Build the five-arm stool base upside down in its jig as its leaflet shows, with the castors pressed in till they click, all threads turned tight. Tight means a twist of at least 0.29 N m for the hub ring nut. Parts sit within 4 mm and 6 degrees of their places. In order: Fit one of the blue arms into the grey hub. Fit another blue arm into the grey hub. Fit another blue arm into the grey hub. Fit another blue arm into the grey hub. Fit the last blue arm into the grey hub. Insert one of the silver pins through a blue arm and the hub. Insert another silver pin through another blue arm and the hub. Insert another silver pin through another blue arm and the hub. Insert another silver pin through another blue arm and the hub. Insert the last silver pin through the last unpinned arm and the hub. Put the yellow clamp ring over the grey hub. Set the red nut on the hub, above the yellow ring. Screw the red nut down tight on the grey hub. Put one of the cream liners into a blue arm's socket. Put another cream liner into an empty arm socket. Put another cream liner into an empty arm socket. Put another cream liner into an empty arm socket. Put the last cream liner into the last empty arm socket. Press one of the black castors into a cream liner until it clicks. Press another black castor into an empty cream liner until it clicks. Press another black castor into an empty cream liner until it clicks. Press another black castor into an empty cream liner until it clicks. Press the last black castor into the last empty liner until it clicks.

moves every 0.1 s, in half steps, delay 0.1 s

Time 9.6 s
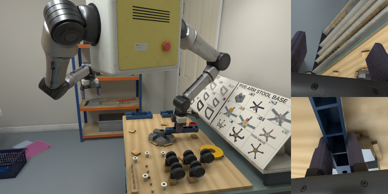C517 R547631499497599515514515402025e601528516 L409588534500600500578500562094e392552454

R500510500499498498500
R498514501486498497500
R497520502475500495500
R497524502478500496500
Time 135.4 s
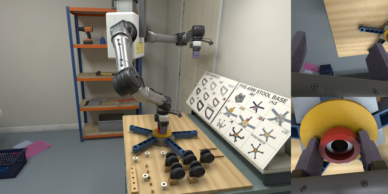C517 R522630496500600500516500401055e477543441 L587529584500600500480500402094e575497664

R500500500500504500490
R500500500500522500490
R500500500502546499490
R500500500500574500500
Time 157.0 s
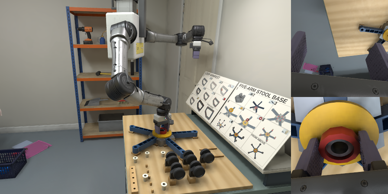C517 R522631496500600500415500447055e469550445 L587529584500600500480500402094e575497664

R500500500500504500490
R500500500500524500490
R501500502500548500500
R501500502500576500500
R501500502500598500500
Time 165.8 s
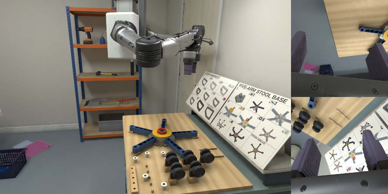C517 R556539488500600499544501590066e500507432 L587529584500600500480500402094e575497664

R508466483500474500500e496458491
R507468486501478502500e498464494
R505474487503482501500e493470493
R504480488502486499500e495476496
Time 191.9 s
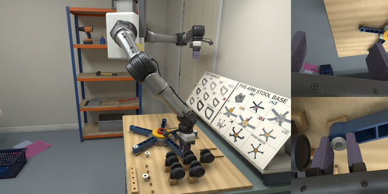C517 R546634449501600499468501595022e493527436 L587529584500600500480500402094e575497664

hold
hold
R500498500
R499486498
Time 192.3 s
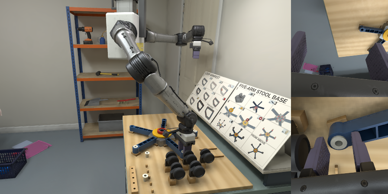C517 R546633449501600499468501595036e493527435 L587529584500600500480500402094e575497664

R493472497
R476450490
R457432486e452444465
R443422480
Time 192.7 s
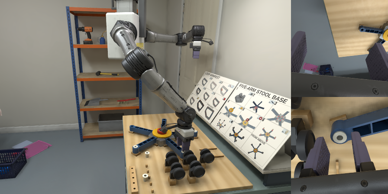C517 R541623448501600499468501595036e486519430 L587529584500600500480500402094e575497664

R438424479
R438428479503500501500
R440436480
R456456484
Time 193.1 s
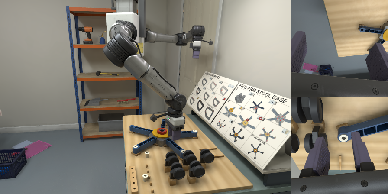C517 R528607443501600500468500595036e469507424 L587529584500600500480500402094e575497664

R470476491
R486490497
R496498498
hold
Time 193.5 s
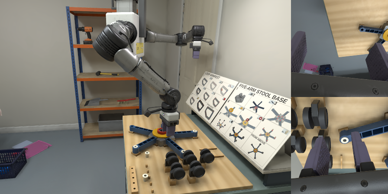C517 R524604442501600500468500595036e465504424 L587529584500600500480500402094e575497664

hold
B500501500
B497509500
B491523501
B487536501
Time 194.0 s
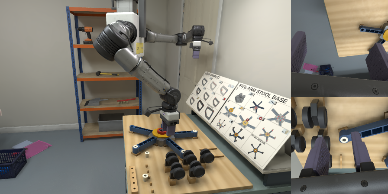C517 R524604445501600500468500595036e464504428 L586529588500600500480500402094e574497668

B486539501
B488532501
B494518501
hold
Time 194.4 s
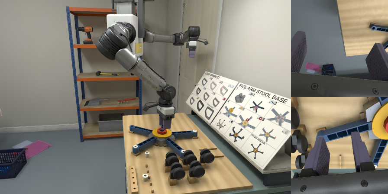C517 R522605462500600500468500595036e463504443 L584529604500600500480500402094e571497683

hold
hold
hold
hold
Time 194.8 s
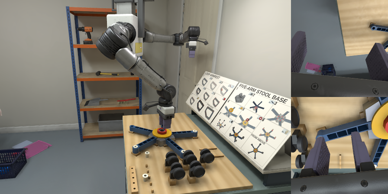C517 R522604460501600500468500595036e463504442 L584529603500600500480500402094e572497683

hold
R491504497
R481512493
R466532489
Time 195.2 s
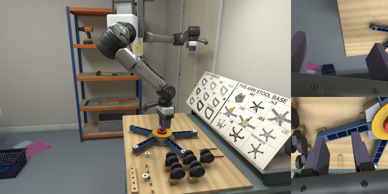C517 R520605460500600500468500595036e462504442 L584529603500600500480500402094e572497683

R456550484
R446564481
R443570480
R446572481
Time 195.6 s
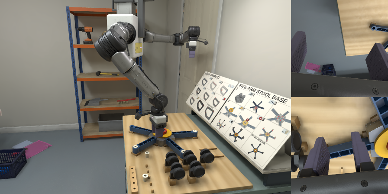C517 R509618456500600500468500595036e461507443 L584529603500600500480500402094e572497683

R452568482
R462556487
R478544493
R491530497
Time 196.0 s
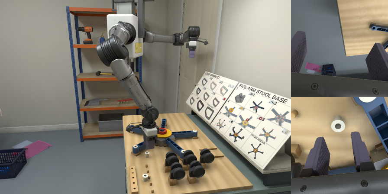C517 R501631453501600500468500595036e463513444 L584529603500600500480500402094e572497683

R497520499
R500510500
hold
hold
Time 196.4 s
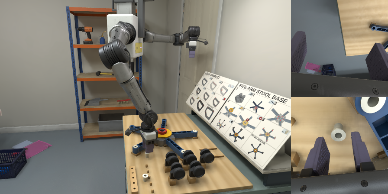C517 R501634453501600500468500595036e464515445 L584529603500600500480500402094e572497683

R499510498
R501520497
R500526500
R500524500
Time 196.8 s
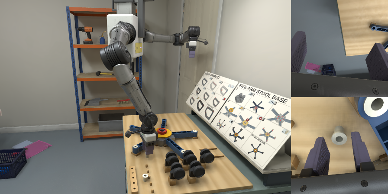C517 R501638453500600500468500595036e466518445 L584529603500600500480500402094e572497683

R500514500
hold
hold
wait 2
R500500500498500501464
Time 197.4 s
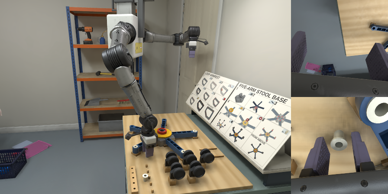C517 R501639453501600500468500595036e467519446 L584529603500600500480500402094e572497683

hold
hold
hold
hold
